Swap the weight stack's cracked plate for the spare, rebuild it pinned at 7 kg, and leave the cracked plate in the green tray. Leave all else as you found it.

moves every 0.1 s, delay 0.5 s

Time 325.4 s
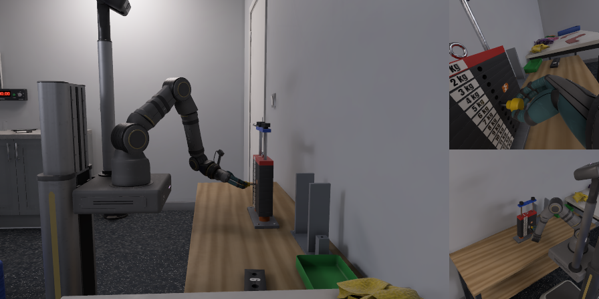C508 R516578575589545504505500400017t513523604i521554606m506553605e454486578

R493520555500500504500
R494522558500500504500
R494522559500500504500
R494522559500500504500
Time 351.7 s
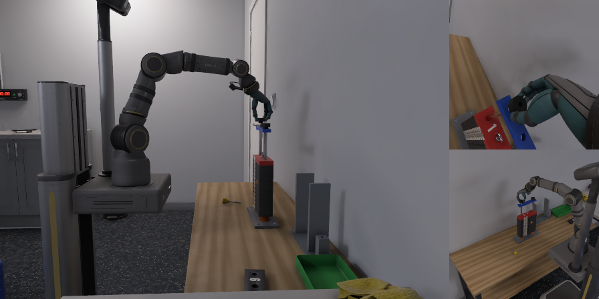C508 R537514590500600500590500543025t513520605i520558606m505557605e439468558

R459528510500503501500
R471543511500505501500t503519495i498488497
R483554511500507501500t503517496i498489497
R490560511500507500500
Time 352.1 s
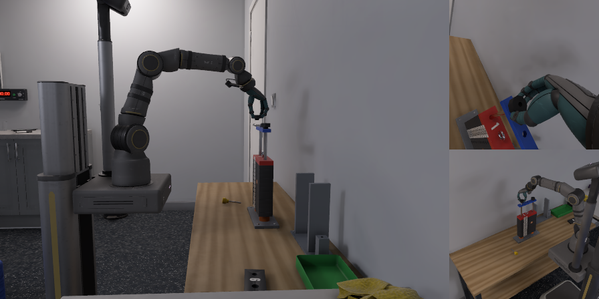C508 R530511592500600500590500543025t513520605i520558606m505557605e431466552

R493562511500507500500
R494562510500507500500t502518495
R494562510500506500500t503520494i498488496m500492497
R494562510500506500500t503522493i498487496m500491497e513508536
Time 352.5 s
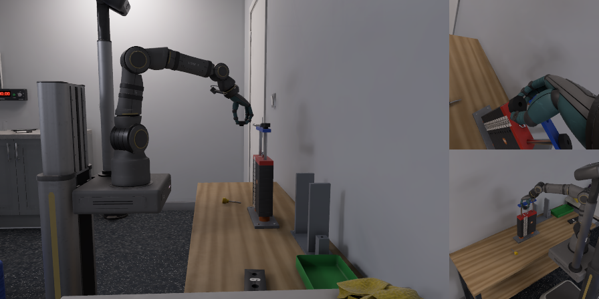C508 R516525596500600500593500538025t513520605i520558606m505557605e426464546

R494562511500505500500t503523493i498486496e512512543
R494562511500505500500e510516549
R494562510501504500500e509522552
R494562510501504500500
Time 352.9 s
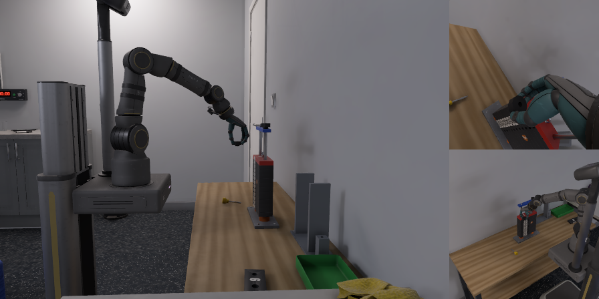C508 R514544599500600500595500531025t513519605i520558606m505557605e429465553

R495562510
R495561509500503500500
R496560508
R497557505500502500500
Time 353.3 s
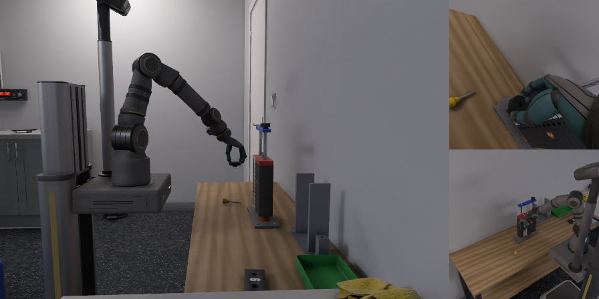C508 R512566604500600500597500525025t514520605i520558606m506557605e433471569

R498548502
R499536500t501518495i499490497m499493497
R500524499t500506499i500496499m500498499
R500516499t500499500i500501500m500501500
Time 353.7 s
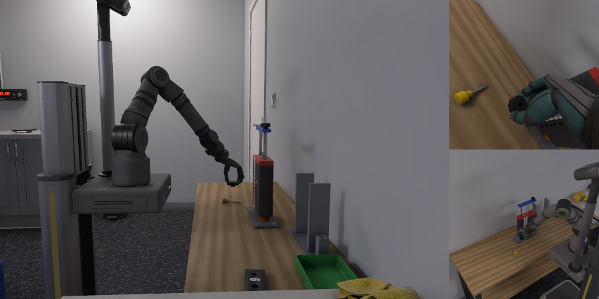C508 R510588607499600500598501521025t514520605i520558606m506557605e436483587

R500509500t500499500i500501500
R500503500t501499500i499502500m500502500
Rt501498500i499502500m500503500
Rt500495500i500505500m500506500
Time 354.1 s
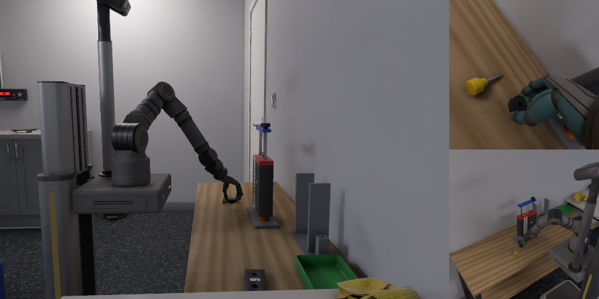C508 R509604609499600500598501520025t513520605i520558606m505557605e439494596

Rt499492500i500508500m500509500
hold
Ri500504500
Rt500499500
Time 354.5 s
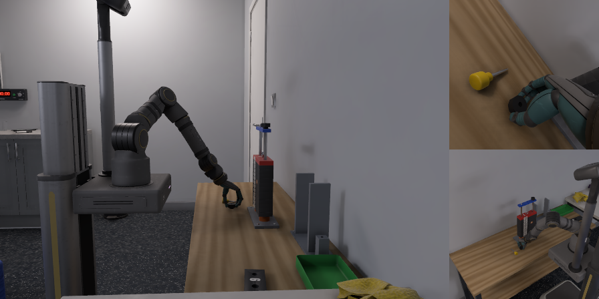C508 R509607609499600500598500520030t514517605i520561606m505559605e439496597

R500497499
R500487499
R501474498
R501458497500501500500
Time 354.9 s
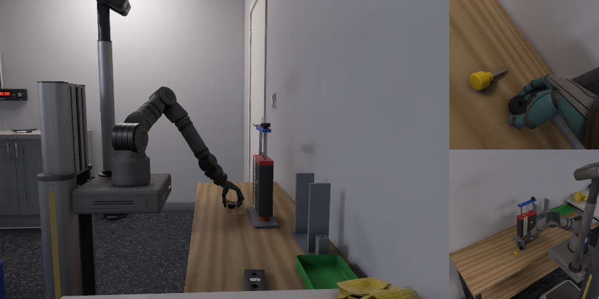C508 R509607609499600500598501520045t513510605i519568606m505568605e439496597

R501447493500502500500m500501500
R502441486500504500500
R504439478500505500500t500499500i500501500m500501500
R505439474500506500500
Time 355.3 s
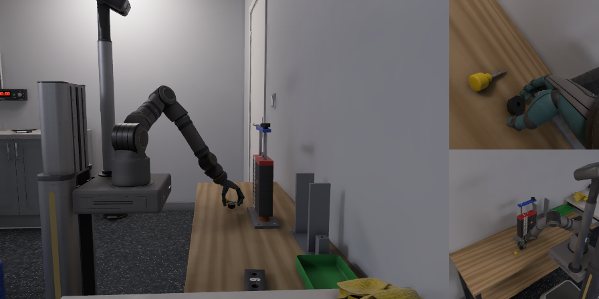C508 R509604609500600500598500520046t513510605i520569606m505568605e438493595

R505438472500507500500m500501500e483467452
R505438472500507500500
R505438471500508500500t500499500i500501500m500501500
R505439472500509500500
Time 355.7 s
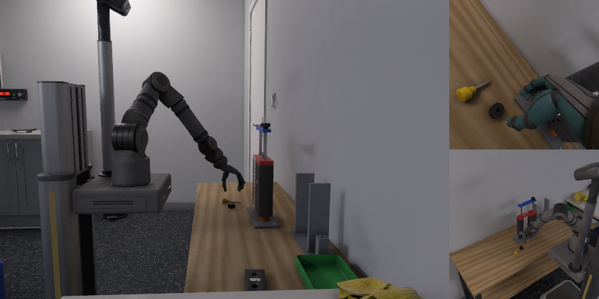C508 R510584605500600500599500516047t513510605i520569606m505569605e433479583

R504440472500510501500
R504441472499511501500
R505441471499513500500
R507439470499515499500
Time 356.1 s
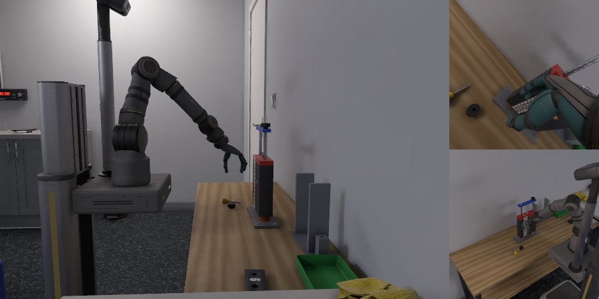C508 R511562595500600501600500508048t513509605i520570606m505570605e427468566

R507437471500516499500
R505436472500516500500
R507439473500515500500
R515445473499514500500e500499502
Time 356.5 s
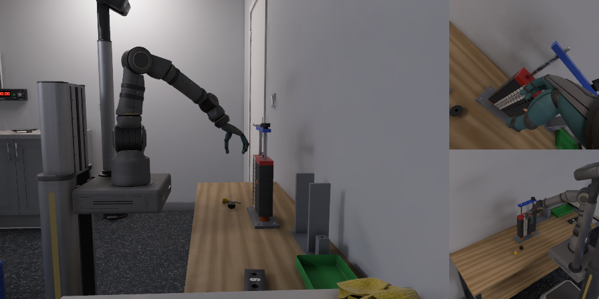C508 R513539584500600500600500493049t513508605i520570606m505570605e429465540

R524457474499511500500
R530474478499507501500
R532489482500504501500e498494551
R532494485500502500500e493498577
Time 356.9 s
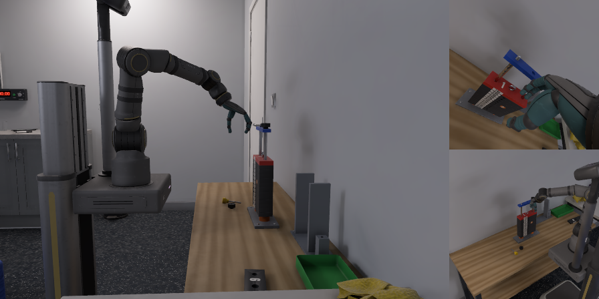C508 R514520576500600501597500476049t513508605i520570606m505570605e428466529

R535496486500501498500e500506584
R540500486e517513569
R537511487
R525522490
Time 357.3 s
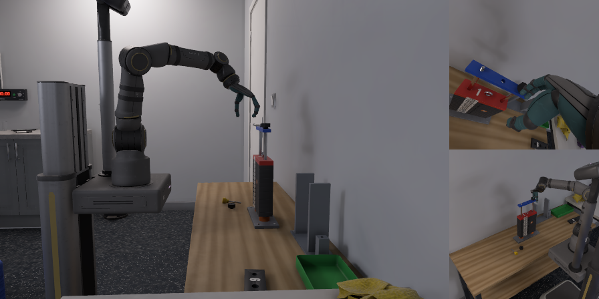C508 R525509567498600500594502466049t513508605i520570606m505570605e429465537

R511525494t500505500i500495500m500494500
R503523497t500510500i500490500m500489500
R500517499t500511500i500489500m500488500
Rt500511500i500487500m500488500
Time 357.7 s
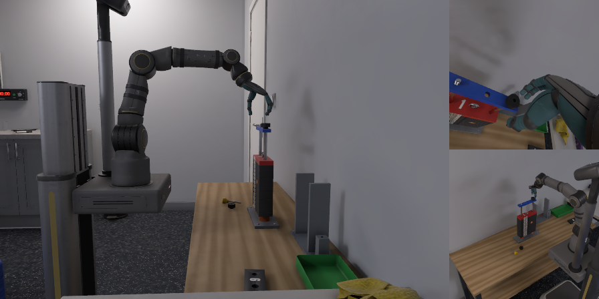C508 R536509563500600500594500465049t513508605i520570606m505570605e432468562

Rt500512500i500488500m500489500
Rt500508498i500496499m500497499
Rt502521493i499491496m499492495
Rt503533485i498485493m499487492
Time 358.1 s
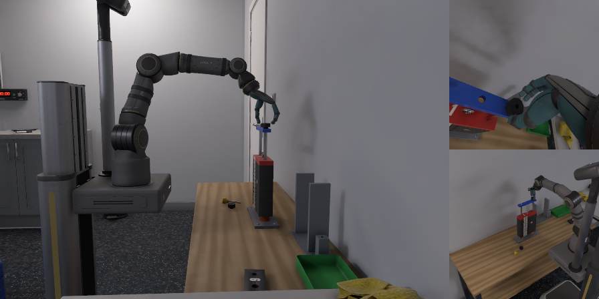C508 R538517561500600500594500465032t513516605i520562606m505561605e435469564

Ri498484494m499486493
R501500499t504534485i497481493m500483493
Ri497481494
hold
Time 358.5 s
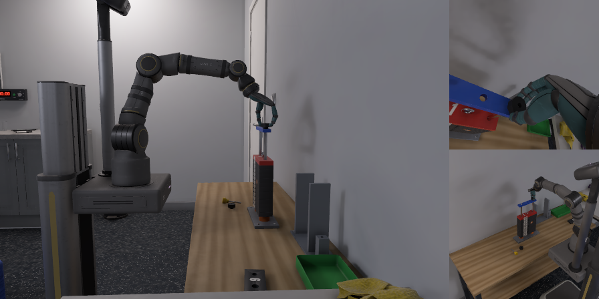C508 R538518561500600500594500465026t513519605i520558606m505557605e434469564

hold
R501500500500483500500
R501500500500466500500
R501500499500454500500
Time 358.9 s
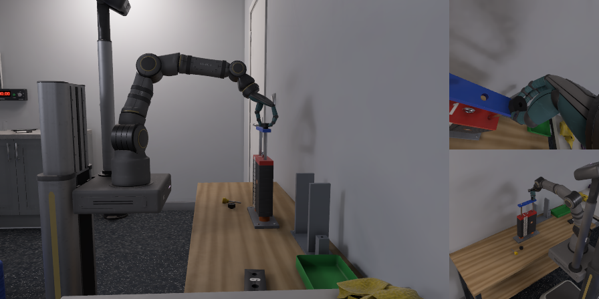C508 R538518561500600500594500465024t512520604i520558605m506557605e434469564

R502500499500452500500
R502500499500454500500
R502500500501458500500
R501500500501471500500
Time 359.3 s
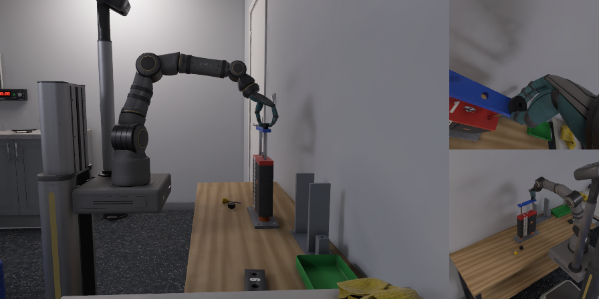C508 R538518561500600500599500489024t512520604i520557605m506557605e434467559

hold
R501500499
R501500499500499500500
hold
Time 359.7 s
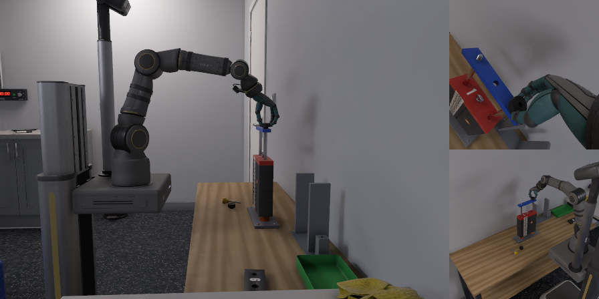C508 R539518561500600500593500536024t513520604i520557605m506557605e437467553

hold
Rt504527491i498486496m498487495
Rt501509498i499495499m499495499
Rt500499500i500501500m500501500
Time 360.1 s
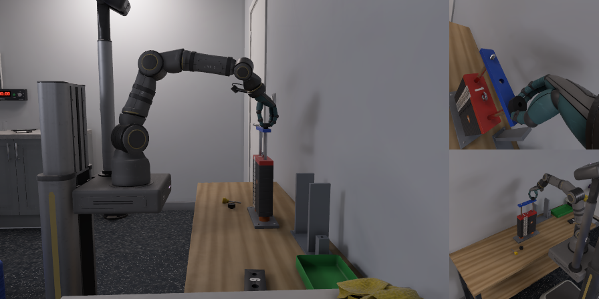C508 R539518561500600500588500548024t513520604i520557605m506557605e439468553

Rt500499500i500501500m501502500
Rt500499500i500502500m501502500
Rt500499500i500502500m501502500
Rt500495500i500505500m500506500
Rt500493500i500506500m500507500
Rt500496500i500504500m499505500
Rt500499500
R501500500t500499500i500502500m499502500
R506501504500503500500t500496500i500505500m500505500
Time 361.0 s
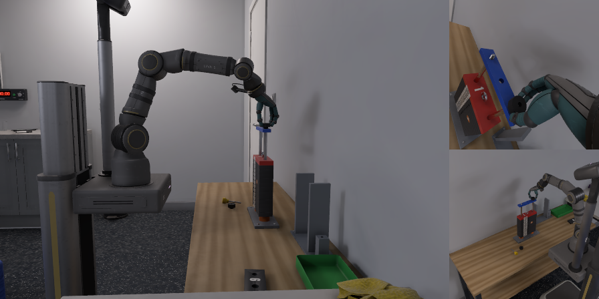C508 R539518561500600500588500548031t513517605i520561606m507560605e439468553

R512501506500505500500
R517501501500505500500m500503500
R520500495
R525500494
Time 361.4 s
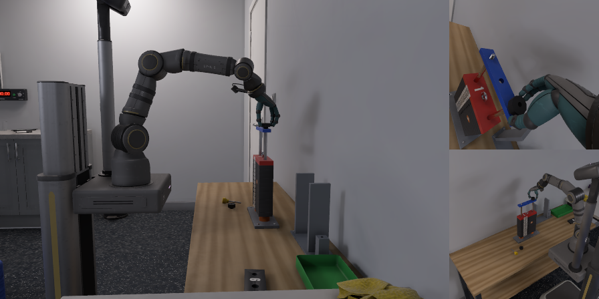C508 R539518561500600500588500548041t513512605i520565606m506566605e440468553

R529500499t499507500
R526500514t500510500e524516513
R516500527t501510500
R496500528t501504500
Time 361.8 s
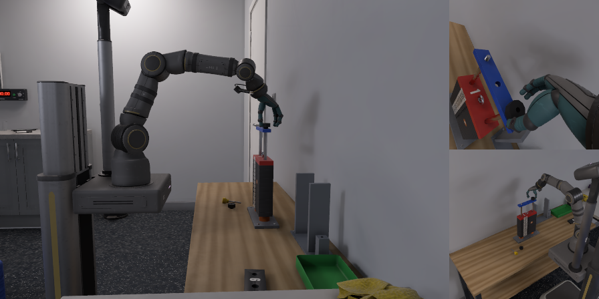C508 R543518562500600500590500543054t514503604i520570606m506570605e444470555

R479499518t501499500
R472499503500500500500
R474499491t500498500
R482500481t499495500
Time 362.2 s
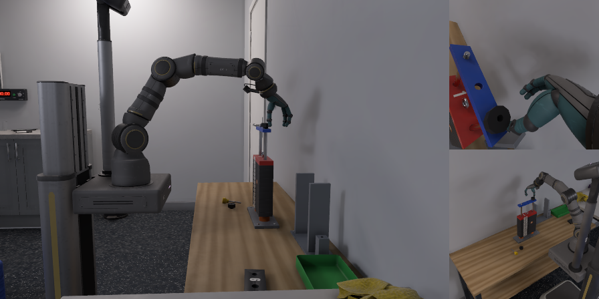C508 R551518564500600500590500543050t512508604i520570606m506570605e452475559

R491500475t497492500
R503500475t494491500
R515500477t490493500
R525500485t489498500
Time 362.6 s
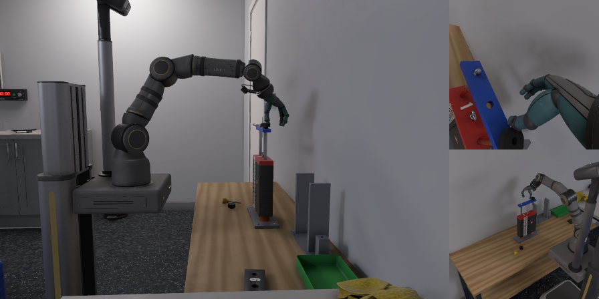C508 R546518570500600500590500543044t514514604i520570606m506570605e444470558

R530500497t489505500
R526501514t493507500
R516501526t497508500
R496500526t503505500
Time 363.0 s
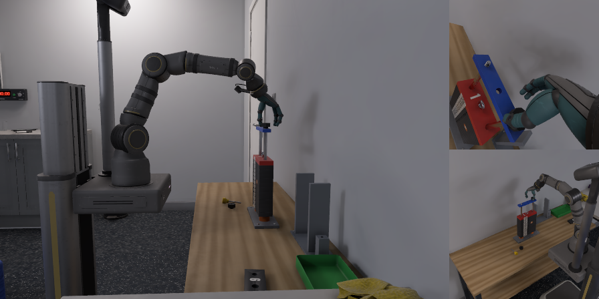C508 R543518563500600500590500543057t518500604i520570606m506570605e444470556

R479499518t505502501
R472499504
R474500491t504498500
R482501480t502494500
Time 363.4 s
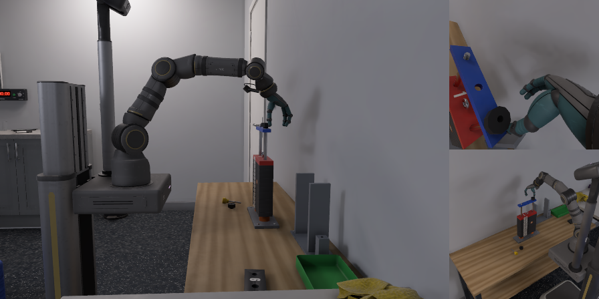C508 R551518564499600500590501543053t507505604i520570606m506570605e452475559

R491500474t499491500e492495494
R503500474t495491500
R514500478t491492499
R525500485
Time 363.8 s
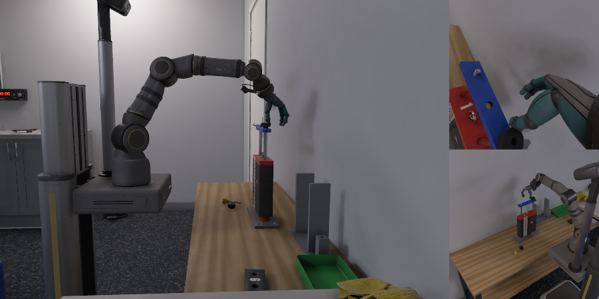C508 R546518570500600500590500543043t513514605i520570606m506570605e444470558

R530500496t489505500
R527500514t492508500
R516501526t496508500
R496500527t501505500
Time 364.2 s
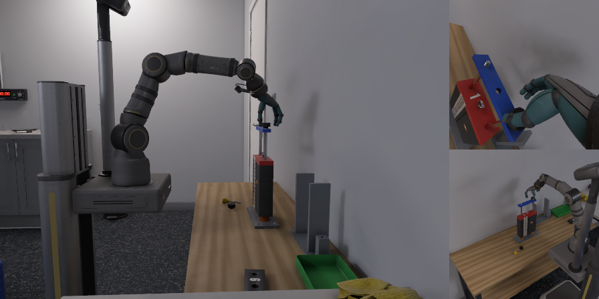C508 R542518564500600500590500543055t521503605i520570606m506570605e444470557

R479499518t504502501
R472499503
R473500491t504498500
R481501480
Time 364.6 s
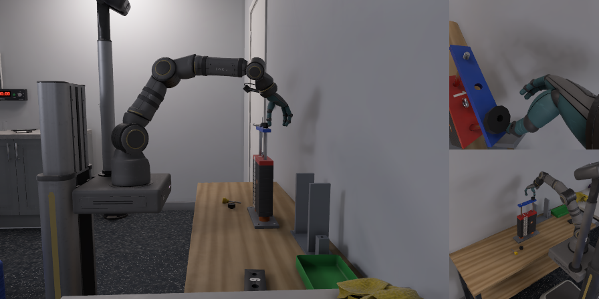C508 R551518564499600500590501543053t509505604i520570606m506570605e452475560

R491500474t499491500
R504500475t495491500
R515500478t491492500
R525500485
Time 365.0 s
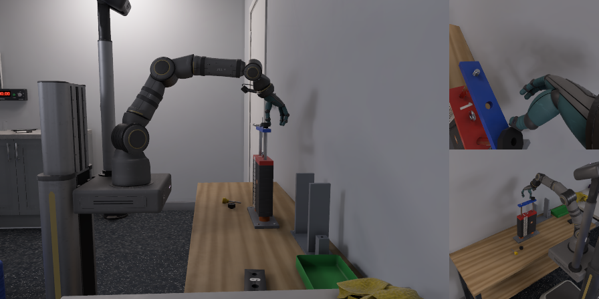C508 R546517570500600500590500543043t513515605i520570606m506570605e444470559

R530500496t489505500
R526500513t492509500
R516501526t496510500e513512514
R496500526t502506500
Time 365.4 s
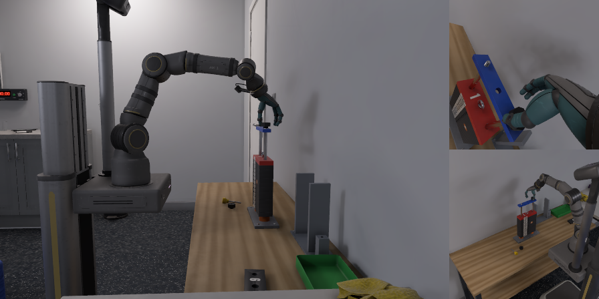C508 R543518563500600500590500543058t520500604i520570606m506570605e444470557

R479499519t504502500
R472499504
R474500491t503498501
R482501480t502494501
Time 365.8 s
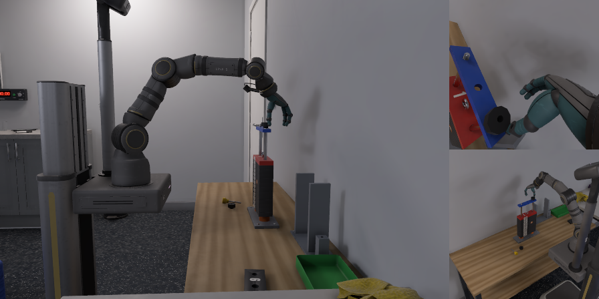C508 R552518565499600500590501543052t508506604i520570606m506570605e452475560

R491500474t499491500
R503500474t495491500
R514500477t491492500
R525500485
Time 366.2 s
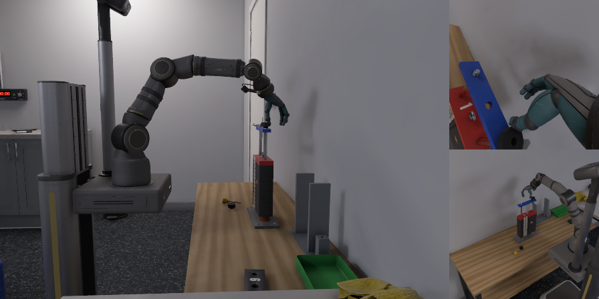C508 R546517570500600500590500543043t513514604i520570606m506570605e444471560

R530500496t489505500
R526500513t492509500
R516501526t496510500
R496500526t501506500
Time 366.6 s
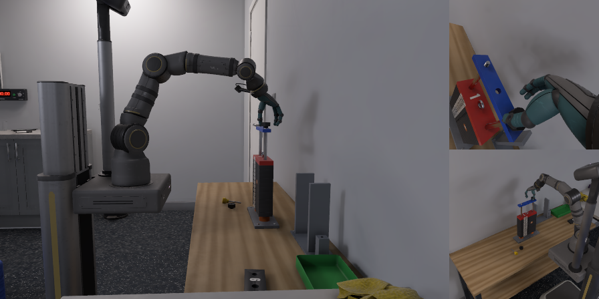C508 R542517564500600500590500543055t521502604i520570606m506570605e444470557

R479500518t504503500
R472499504t504501500
R474500491t504497500
R482500480t503492501
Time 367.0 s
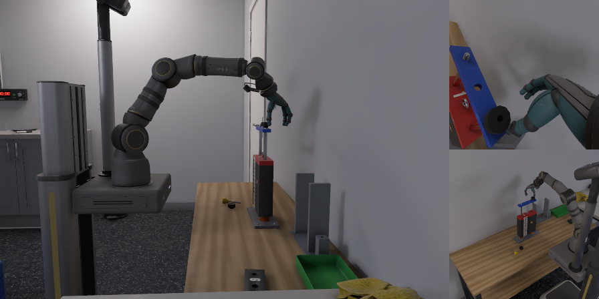C508 R552518565499600500590501543052t508506604i520570606m506570605e452475560

R491500474t499490501
R503500474t495490500e505502499
R514500478t491492500
R525500486
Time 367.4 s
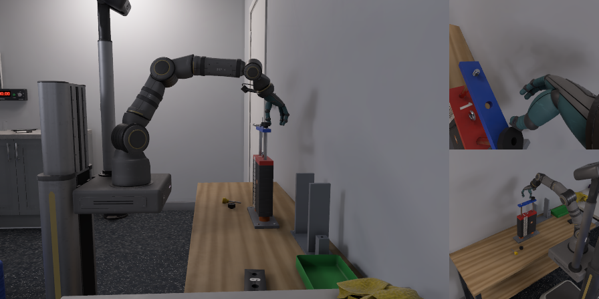C508 R545517570500600500590500543042t515516604i520570606m506570605e444471559

R530500496t489504500
R526501512t492509500
R516501526t496511500
R496500527t501507500
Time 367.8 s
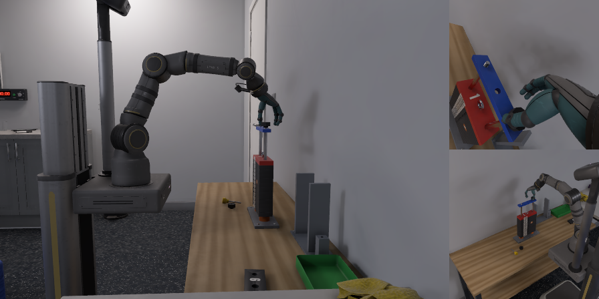C508 R543517563500600500590500543055t522502604i520570606m506570605e444470558

R479499519t504503500
R472498503
R474499490t504498501
R482500480t502493501
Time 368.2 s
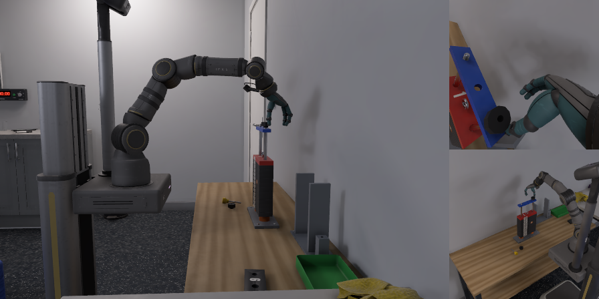C508 R552518565499600500590501543053t508505604i520570606m506570605e452475561

R489501474t498490500
R490500476t494490500
R489500480
R491499488t490497499
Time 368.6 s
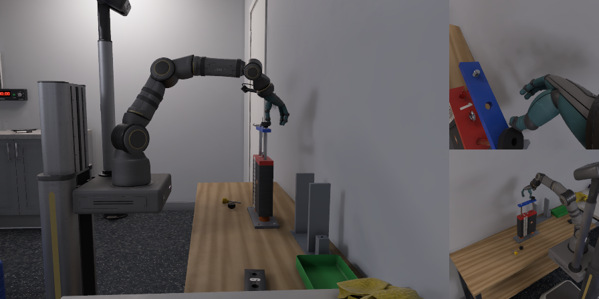C508 R546517570500600500590500543043t513515604i520570606m506570605e444471560

Rt496501500
R498500498t500503500
hold
hold
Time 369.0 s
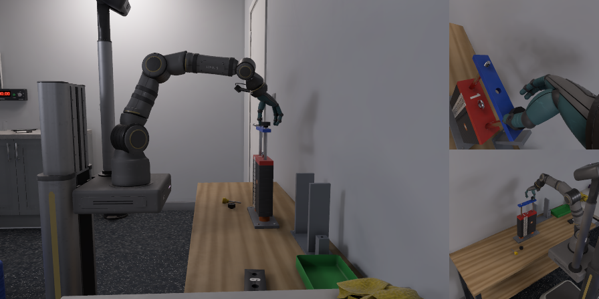C508 R540517563500600500590500543053t515505605i520570606m506570605e440468556

Rt501502500
Rt501501500
R504499501
R509499505
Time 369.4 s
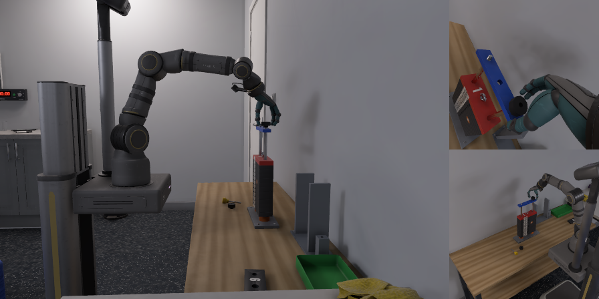C508 R539517561500600500590500543050t512507605i520570606m506570605e439468555

R515499504
R519500498
R522500493500500499500
R528500495t498505500
R528500506t499509500
R522501522500500500500t500510500e521515514
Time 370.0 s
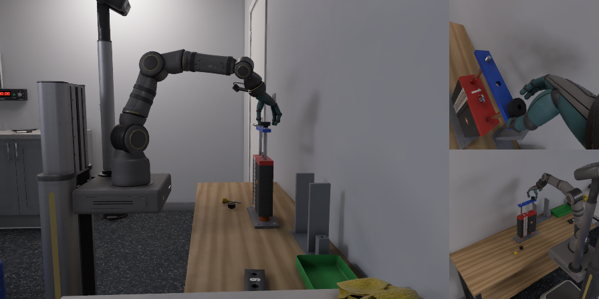C508 R541517563500600500590500543051t513507605i520570606m506570605e441469556

R506500529t502509500
R487499524t501502500
R475499511t501498500
R472499496
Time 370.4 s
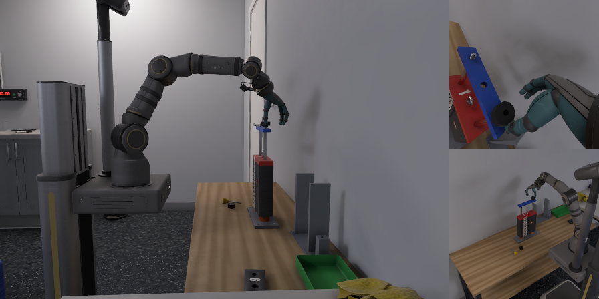C508 R550517563500600500590500543051t511506604i520570606m506570605e450473559

R478500486
R486501477t499493501
R498501475t496494500
R510501476t493495500
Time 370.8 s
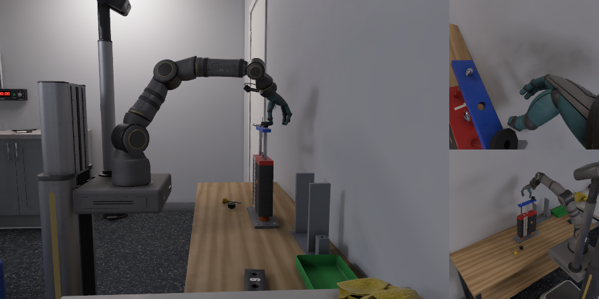C508 R547517570500600500590500543045t513513604i520570606m506570605e447473562

R520500484t492501500
R527501494t495504500
R527501506t498506500
R521501521t501506500
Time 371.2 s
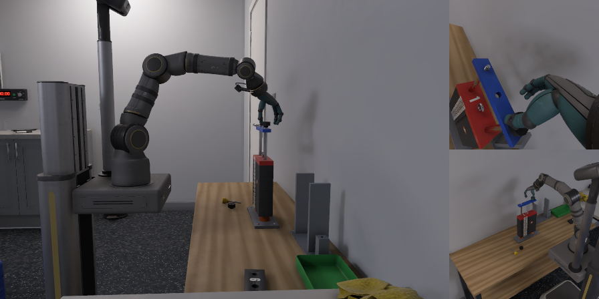C508 R542517564500600500590500543055t516503604i520570606m506570605e442469558

R506500526t502504500
R486499524t503501500
R474499511e472486501
R472499497
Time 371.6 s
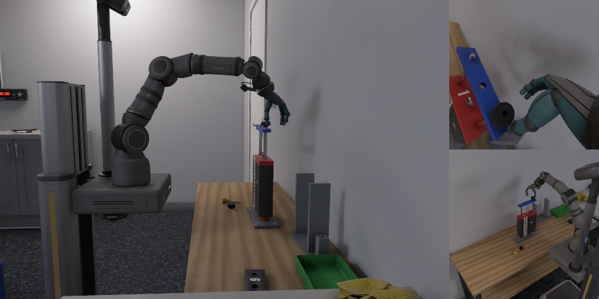C508 R549517562500600500590500543053t509505604i520570606m506570605e450474559

R478500485
R487500477t498497500
R491500476t496497500
R490500479t494499500
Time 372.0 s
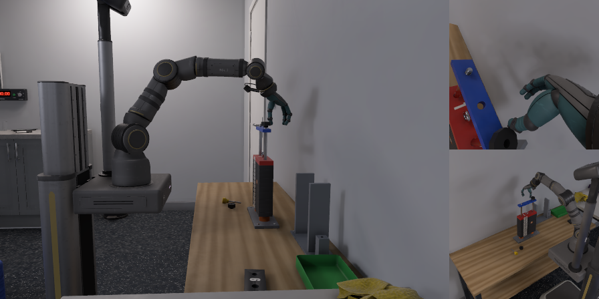C508 R548517570500600500590500543048t513510604i520570606m506570605e447473561

R490500487t494502500
Rt498502500
Rt501501500
hold
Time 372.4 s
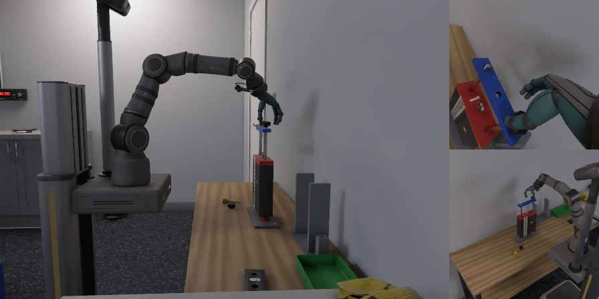C508 R541517565500600500590500543052t516505604i520570606m506570605e441469558

R500500499
hold
Rt500503500i500499500m500499500
R500499498t501510499i500496499m500495499
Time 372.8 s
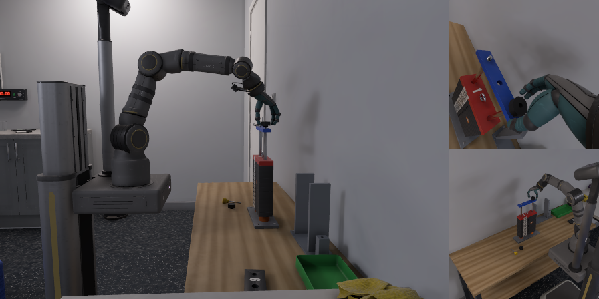C508 R539517562500600500590500543050t512507604i520570606m506570605e439468556

Rt500505500i500496500m500495500
R500499498t500508500i500491500m500491500
Rt500510500i500488500m500489500
Rt500510500i500488500m500488500
Ri500491500m500490500
Rt501506499i499497499m500499499
Rt502515496i498494498m499496497
